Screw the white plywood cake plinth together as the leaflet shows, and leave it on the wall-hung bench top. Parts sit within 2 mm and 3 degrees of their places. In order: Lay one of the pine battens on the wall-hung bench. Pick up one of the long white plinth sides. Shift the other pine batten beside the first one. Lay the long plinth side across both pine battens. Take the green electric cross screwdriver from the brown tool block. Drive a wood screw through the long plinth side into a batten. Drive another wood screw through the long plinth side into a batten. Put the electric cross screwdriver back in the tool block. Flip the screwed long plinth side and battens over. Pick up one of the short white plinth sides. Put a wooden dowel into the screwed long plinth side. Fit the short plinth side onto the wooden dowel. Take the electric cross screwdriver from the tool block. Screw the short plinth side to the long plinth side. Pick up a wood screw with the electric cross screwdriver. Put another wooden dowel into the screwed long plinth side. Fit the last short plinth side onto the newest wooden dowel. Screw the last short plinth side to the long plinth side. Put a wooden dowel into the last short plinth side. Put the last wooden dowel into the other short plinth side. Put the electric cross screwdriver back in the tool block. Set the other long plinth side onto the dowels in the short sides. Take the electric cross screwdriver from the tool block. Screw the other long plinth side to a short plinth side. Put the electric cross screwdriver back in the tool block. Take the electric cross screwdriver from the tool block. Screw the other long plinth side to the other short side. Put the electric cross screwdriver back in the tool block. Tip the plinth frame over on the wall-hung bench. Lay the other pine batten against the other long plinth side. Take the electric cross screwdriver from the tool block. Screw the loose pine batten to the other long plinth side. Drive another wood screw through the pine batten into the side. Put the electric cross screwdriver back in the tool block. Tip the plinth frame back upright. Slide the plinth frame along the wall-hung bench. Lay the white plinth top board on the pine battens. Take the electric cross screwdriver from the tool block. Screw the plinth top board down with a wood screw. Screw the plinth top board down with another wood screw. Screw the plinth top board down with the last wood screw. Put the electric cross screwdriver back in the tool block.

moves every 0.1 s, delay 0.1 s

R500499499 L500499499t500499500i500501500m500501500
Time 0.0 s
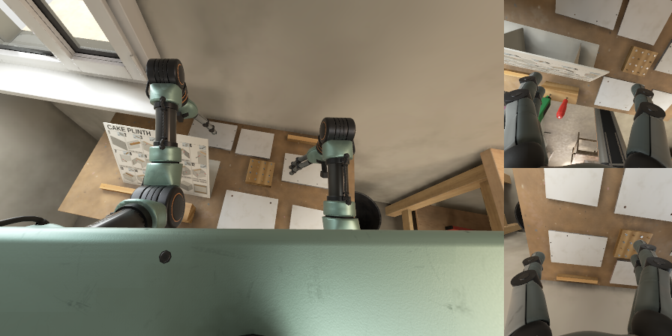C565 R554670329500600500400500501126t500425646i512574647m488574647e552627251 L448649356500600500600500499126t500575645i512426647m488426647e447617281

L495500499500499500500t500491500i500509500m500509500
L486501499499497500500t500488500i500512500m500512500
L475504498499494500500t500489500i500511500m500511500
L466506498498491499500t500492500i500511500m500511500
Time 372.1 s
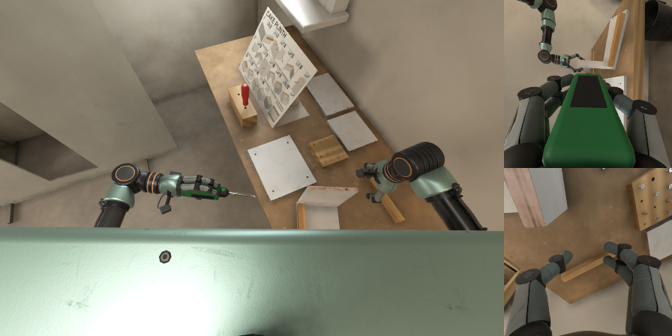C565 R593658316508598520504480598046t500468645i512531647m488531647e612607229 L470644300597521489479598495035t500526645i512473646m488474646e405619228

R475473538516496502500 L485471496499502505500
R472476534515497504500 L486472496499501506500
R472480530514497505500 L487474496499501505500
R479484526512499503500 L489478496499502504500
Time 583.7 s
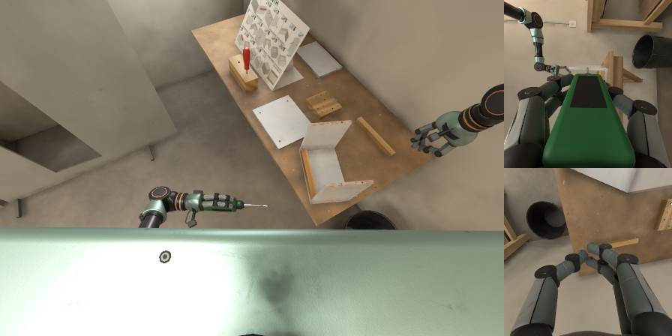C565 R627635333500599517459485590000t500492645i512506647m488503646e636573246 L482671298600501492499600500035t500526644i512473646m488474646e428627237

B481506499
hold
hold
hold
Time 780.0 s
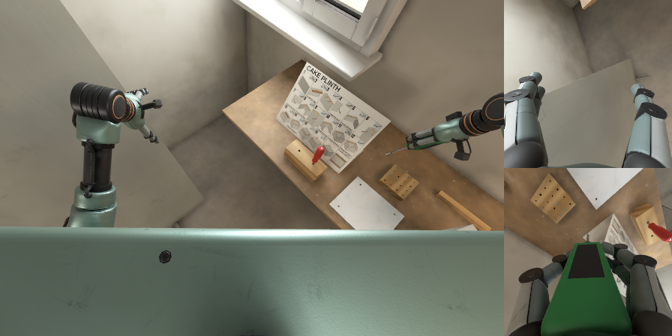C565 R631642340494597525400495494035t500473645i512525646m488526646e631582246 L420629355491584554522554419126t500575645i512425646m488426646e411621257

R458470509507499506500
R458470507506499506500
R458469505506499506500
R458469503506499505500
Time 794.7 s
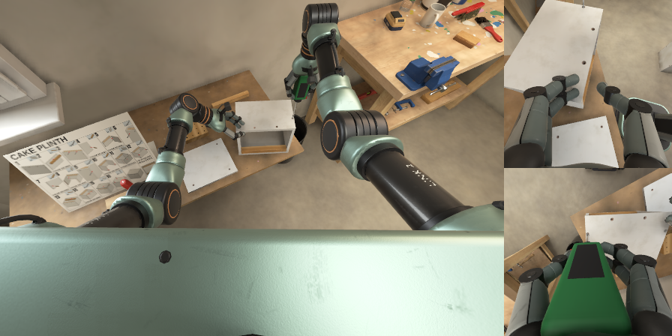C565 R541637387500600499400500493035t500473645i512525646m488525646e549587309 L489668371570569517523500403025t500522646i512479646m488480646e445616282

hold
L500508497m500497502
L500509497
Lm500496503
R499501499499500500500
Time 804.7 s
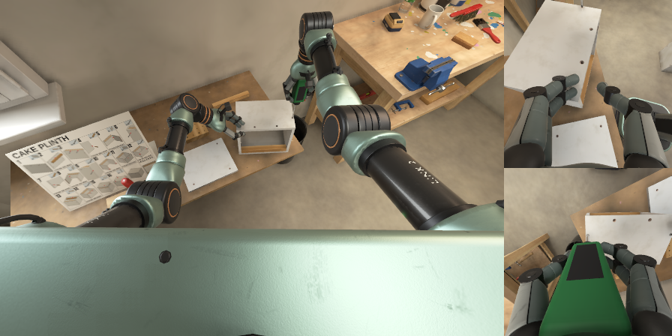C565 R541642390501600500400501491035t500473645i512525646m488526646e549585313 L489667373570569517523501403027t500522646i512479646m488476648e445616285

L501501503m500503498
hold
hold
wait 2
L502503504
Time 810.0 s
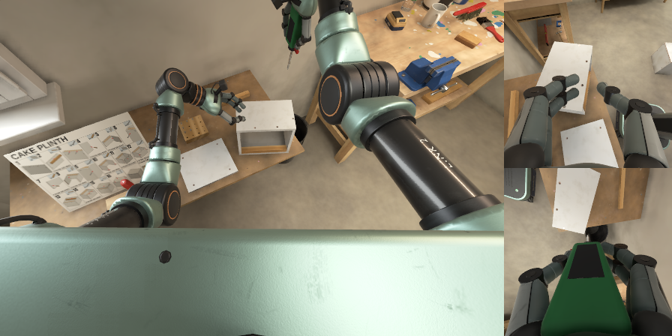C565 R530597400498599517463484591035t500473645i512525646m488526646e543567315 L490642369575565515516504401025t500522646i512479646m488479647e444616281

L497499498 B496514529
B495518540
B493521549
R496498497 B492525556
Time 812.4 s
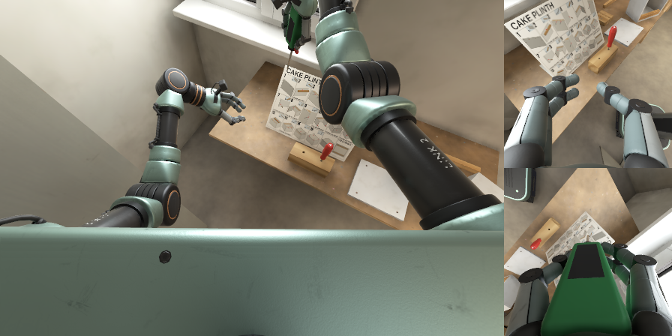C565 R530597400498599517463484591035t500473645i512525646m488526646e545566316 L490643369575565515516504401025t500522646i512479646m488479647e446616282

hold
hold
hold
hold
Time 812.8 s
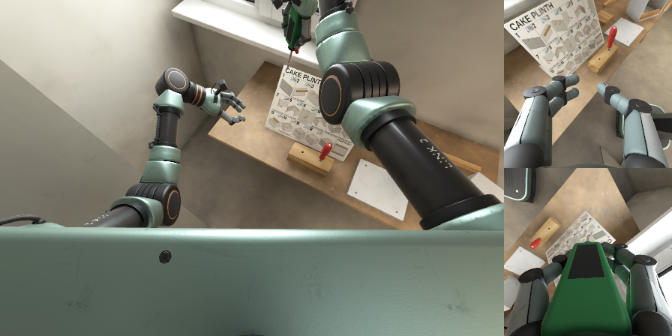C565 R530597400498599517463484591035t500473645i512525646m488526646e543567315 L490642369575565515516504401025t500522646i512479646m488479647e444616281

hold
hold
hold
R504505494500503500500
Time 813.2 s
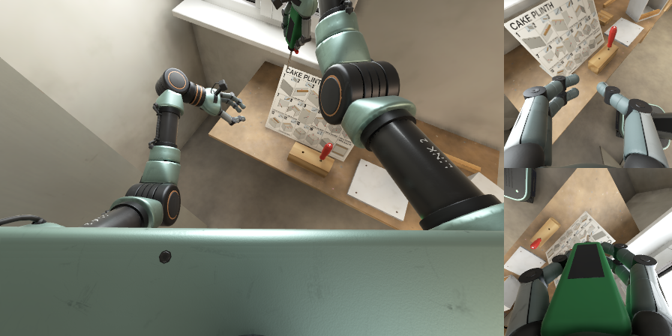C565 R530597400498599517463484591035t500473645i512525646m488526646e543567315 L490643369575565515516504401025t500522646i512479646m488479647e444616281

R506512490499506500500
R509522486498509501500
R512527484498511501500
R515535481498514501500
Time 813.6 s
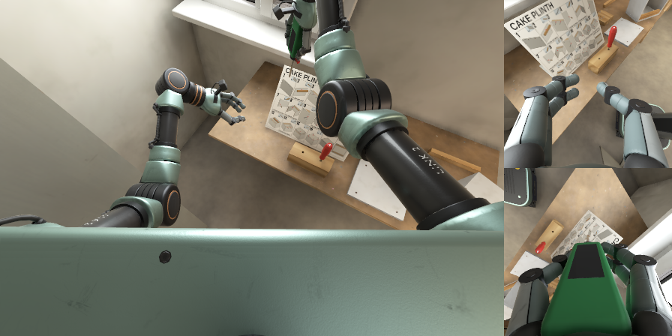C565 R533604396499599515473485595035t500473645i512525646m488526646e544573313 L490642369575565515516504401025t500522646i512479646m488479647e444616281

R516539479498516501500
R517542477497517501500
R516539478497516501500
R517540478497516501500
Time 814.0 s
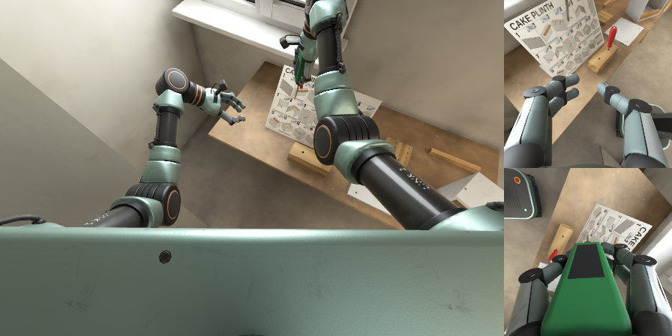C565 R540622388500599512495488599035t500473645i512525646m488526646e546589306 L490642369575565515516504401025t500522646i512479646m488479647e444616281

R517542478497516501500
R516541479497516501500
R517541478497517501500
R516537480497516501500
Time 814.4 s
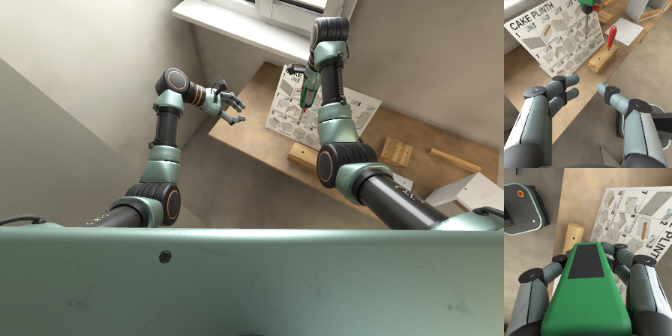C565 R548642378501600507523493597035t500473645i512525646m488526646e551603296 L490642369575565515516504401025t500522646i512479646m488479647e444616281

R515535481497514501500
R513532482498513501500
R512529483498512501500
R510524486499510501500
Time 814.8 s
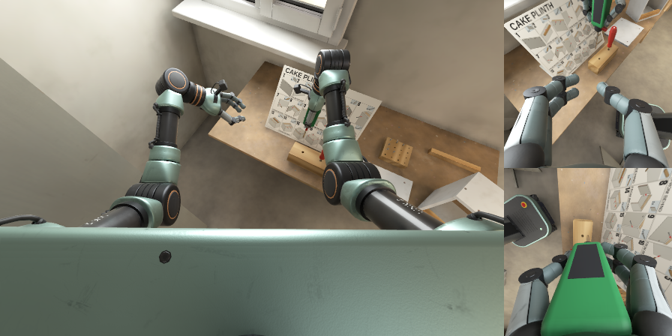C565 R553656372500600503540497592035t500473645i512525646m488526646e554608291 L490642369575565515516504401025t500522646i512479646m488479647e444616281

R509521488499509501500
R507516490499507500500
R506512492499506500500
R504509494499504500500
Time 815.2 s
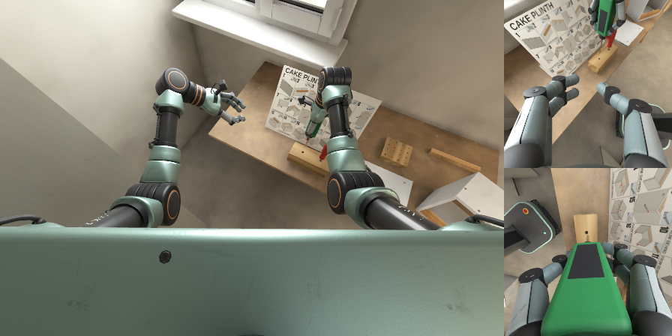C565 R556665367500600502551499586035t500473645i512525646m488526646e557612287 L490642370575565515516504401025t500522646i512479646m488479647e444616282

R502505495500502500500
R501501497500501500500
hold
R500497499
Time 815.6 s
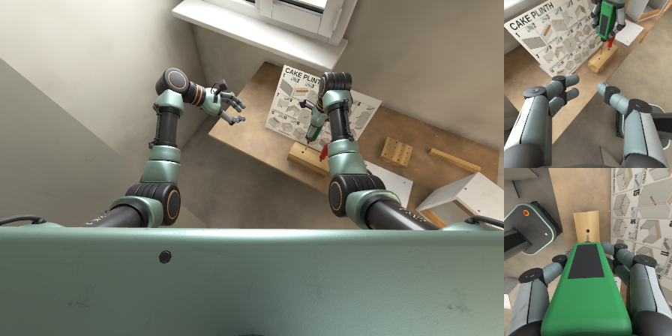C565 R558668366499600501554500584035t500473645i512525646m488526646e558613286 L490642370575565515516504401025t500522646i512479646m488479647e444616282

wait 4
R499497499
R499497500
hold
hold
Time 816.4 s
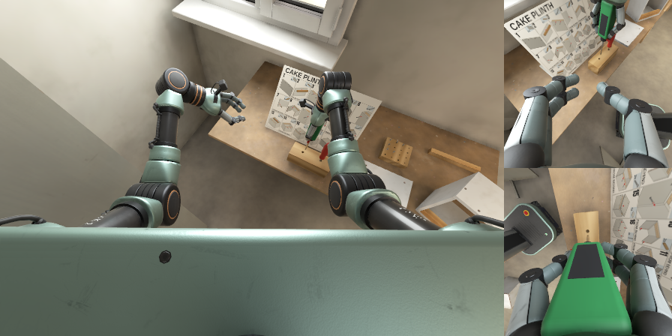C565 R557667367500600501554500584035t500473645i512525646m488526646e558613286 L490642370575565515516504401025t500522646i512479646m488479647e444616282

hold
R499499498
R499501499
R498502499500499500500
R498502500
R498503500500498500500
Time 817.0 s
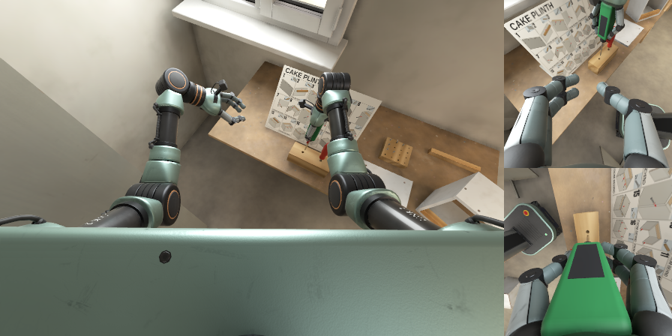C565 R557669367499600501553500585035t500473645i512525646m488526646e557613286 L490642370575565515516504401025t500522646i512479646m488479647e444616282

R498503500
R498504499
R499504499501499501500
R499503499
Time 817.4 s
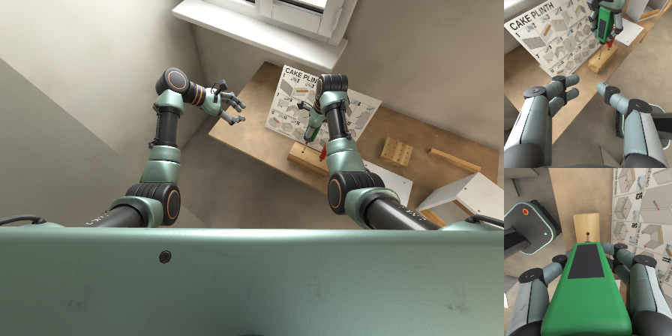C565 R556671367499600501551500586035t500473645i512525646m488526646e557612286 L490642370575565515516504401025t500522646i512479646m488479647e444616282

R500503498500499500500
R499503498
R499504499
R500504499
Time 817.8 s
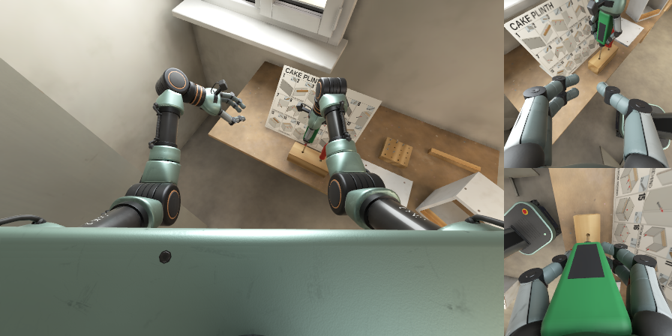C565 R556673367499600501550500586035t500473645i512525646m488526646e557612287 L490642370575565515516504401025t500522646i512479646m488479647e444616282

R500503499
R500501499
R500499499
hold
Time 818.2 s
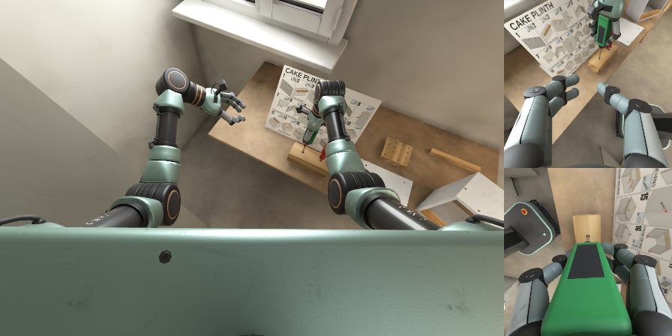C565 R556675367499600501550500586035t500473645i512525646m488526646e557612287 L490642370575565515516504401025t500522646i512479646m488479647e444616282

hold
R500501498
R500506498
R500511498
R500519498
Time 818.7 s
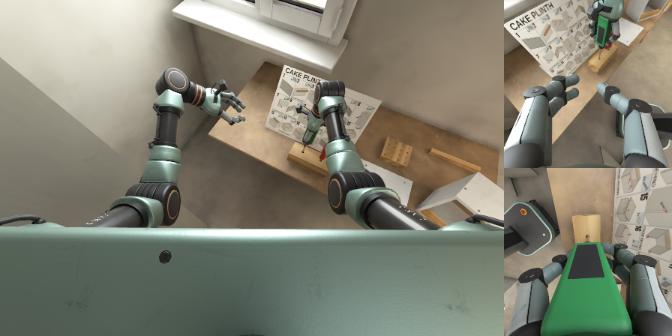C565 R556676368499600501550499586035t500473645i512525646m488525646e558612288 L490642370575565515516504401025t500522646i512479646m488479647e444616282

R500526498
R500520501
R500513500
R499509498
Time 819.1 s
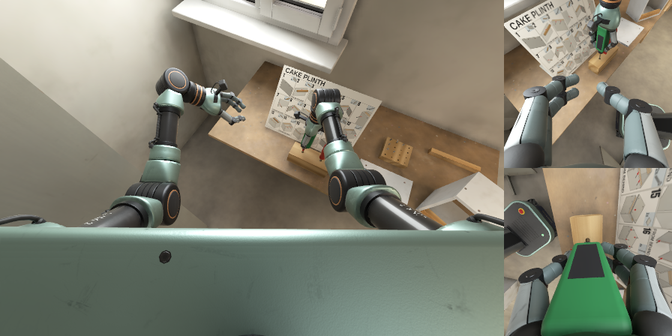C565 R556685367499600500550500586035t500473645i512525646m488525646e557611288 L490643370575565515516504401025t500522646i512479646m488479647e444616281

R499505498
R500503499
hold
hold
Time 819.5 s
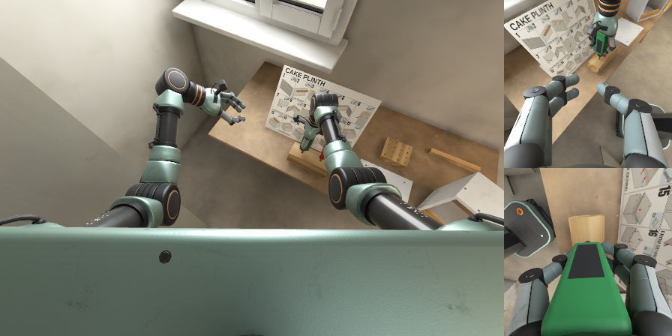C565 R556689367499600501550500586035t500473645i512525646m488526646e558610290 L490642370575565515516504401025t500522646i512479646m488479647e444616282

hold
hold
R499499499t500534484i500473490m500473490
Rt500512497i500490498m500490498
Rt500499500i500501500m500501500
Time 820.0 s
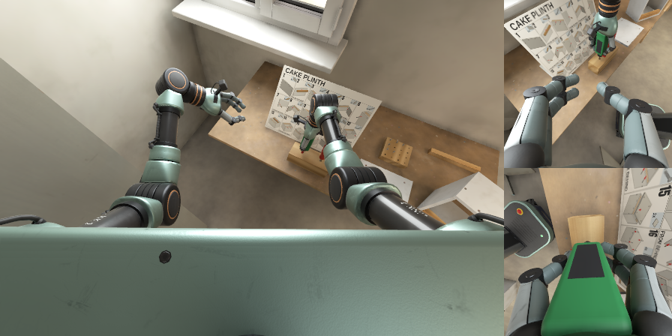C565 R556689367499600501550500586035t500473645i512525646m488525646e558610289 L490642370575565515516504401025t500522646i512479646m488479647e444616282

Rt500498500i500502500m500502500
Rt500498500i500503500m500503500
R500498498t500497500i500504500m500504500
Rt500490500i500510500m500511500
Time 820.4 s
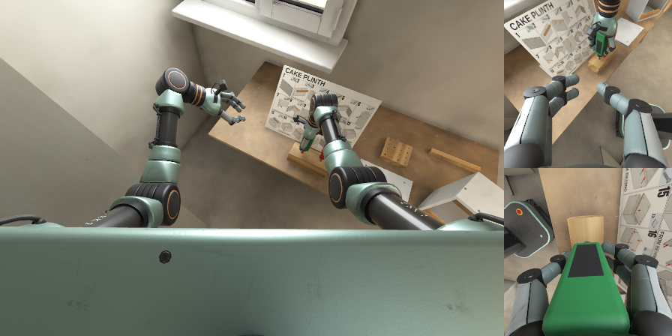C565 R556689368499600501550500586041t500470645i512528647m488528647e557610289 L490642370575565515516504401025t500522646i512479646m488479647e444616282

Rm500509500
Rt500494500
hold
hold
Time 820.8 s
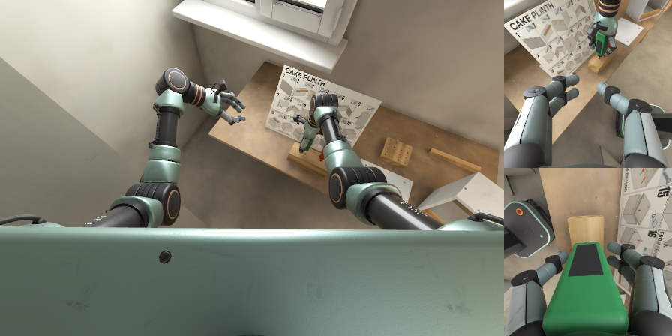C565 R556689368499600501550500586059t500461645i512536647m488537647e558610289 L490642370575565515516504401025t500522646i512479646m488479647e444616282

hold
R500491498
R500481498
R500469499
R499460499
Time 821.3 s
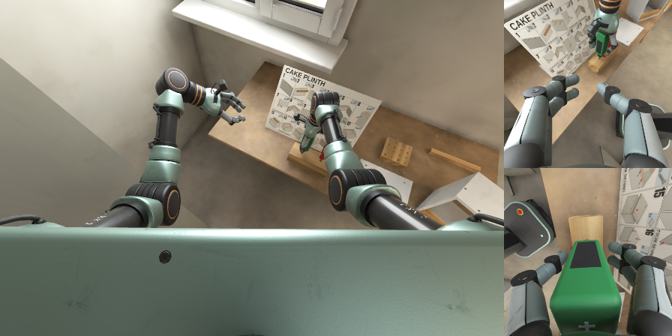C565 R556685367499600501550500586059t500461645i512537647m488537647e558611288 L490642370575565515516504401025t500522646i512479646m488479647e444616282

R499453499
R500449498501500500500
R501447498503500500500
R502446498505500500500
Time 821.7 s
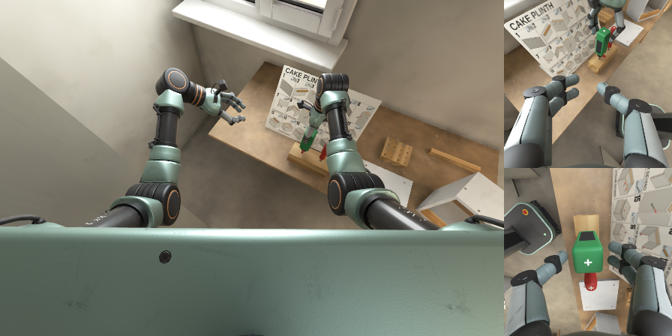C565 R556664367499600503550498586059t500461645i512537647m488538647e557613286 L490643370575565515516504401025t500522646i512479646m488479647e444616282

R503450498507500500500
R504454498508500500500
R504462497508500500500
R503470498507500500500
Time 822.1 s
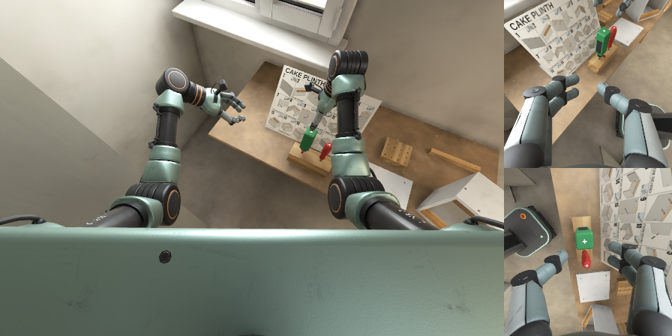C565 R557645367499599512550490586059t500461645i512537647m488538647e558614285 L490642370575565515516504401025t500522646i512479646m488479647e444616282

R502479498505500500500
R502486499503500500500
R501493499
R500497499501500500500
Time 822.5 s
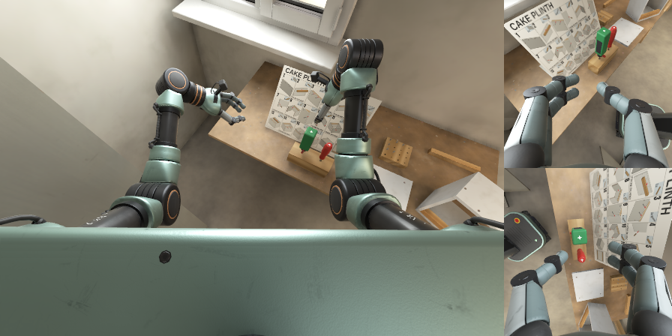C565 R558636367499598520550483585059t500461645i512537647m488538647e559614284 L490642370575565515516504401025t500522646i512479646m488479647e444616282

hold
hold
hold
B501496498
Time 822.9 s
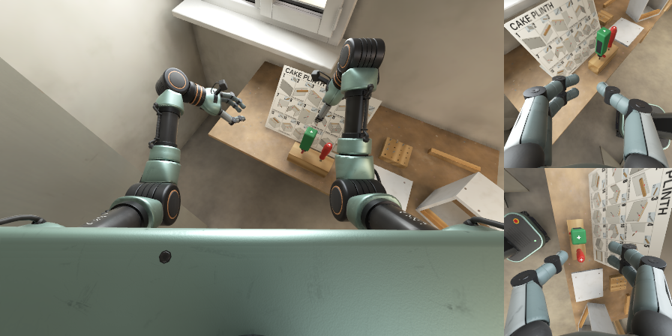C565 R558635367499598521550482585059t500461645i512537647m488538647e559615284 L490642370575565515516504401025t500522646i512479646m488479647e444616282

B502489494
B503481489
B504474484
B505467479
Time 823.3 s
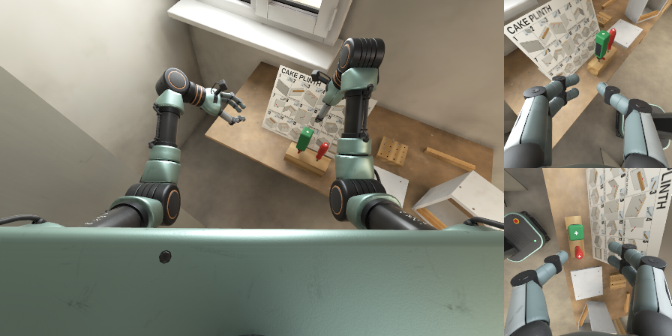C565 R559635367499598521550482585059t500461645i512537647m488538647e561615284 L490643370575564515516504401025t500522646i512479646m488479647e446616282

B506459475
B506453471
B507448468
B508443464
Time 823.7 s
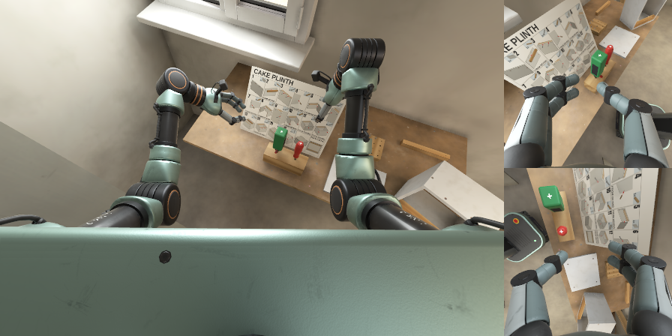C565 R559635367499598521550482585059t500461645i512537647m488538647e563615283 L490643370575565515516504401025t500522646i512479646m488479647e449616283

B508439462
B508433459
B509430457
B509431457
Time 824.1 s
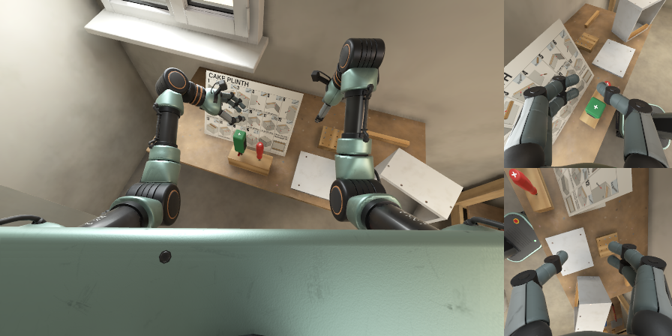C565 R559635367499598521550482585059t500461645i512537647m488538647e564615283 L490643370575565515516504401025t500522646i512479646m488479647e450616283

B509428455
B509428455
B509427455
B508429456
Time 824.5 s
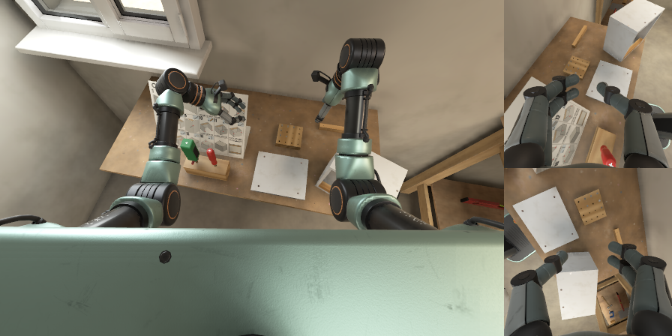C565 R558635367499598521550483585059t500461645i512537647m488538647e559615283 L490642369575565515516504401025t500522646i512479646m488479647e444616281

B508430456
R500498498 B509433458
B509438462
B508443465
